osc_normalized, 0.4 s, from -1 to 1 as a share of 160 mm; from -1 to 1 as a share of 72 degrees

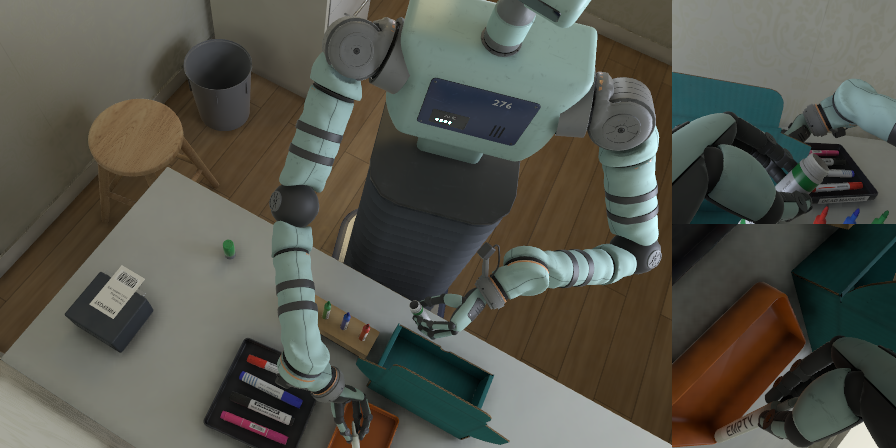R 617 -57 86, 78 38 -50, -61 67 -43, 6, tips 13 28 104, 18 46 105, 4 48 105. L 399 4 218, 0 -85 -53, -100 0 0, 16, tips 12 -24 105, 18 -52 106, 3 -53 105. Base. Camera 765 -155 1181, -46 -3 -89, -24 97 9

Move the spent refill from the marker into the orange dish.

[0.005, 0.029, -0.173, -0.001, 0.002, -0.001, 1.00, -0.002, -0.018, 0.005, 0.001, 0.008, 0.002, -0.001, -0.003, -0.007, 0.000, 0.000, 0.000, 0.000, 0.000, 0.000, 0.98, 0.000, 0.000, 0.000, 0.000, 0.000, 0.000, 0.000, 0.000, 0.000, 0.000, 0.000, 0.000]
